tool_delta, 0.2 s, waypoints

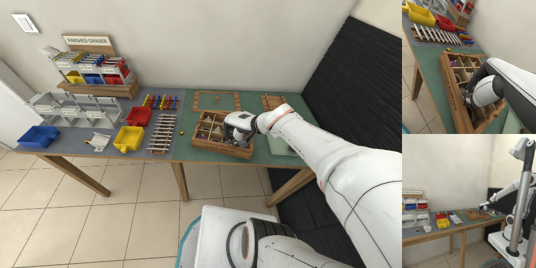R 134 550 420, -4 100 8, -51 -9 86, 0, tips 22 51 176, 23 80 178, 9 64 89, -14 61 79, -31 59 72. Base. Camera 614, 0 77 64, 100 0 0

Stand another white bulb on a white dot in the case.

R500500500500500500503t500497500i500503500m500500500r500500500l501500501 B500500500
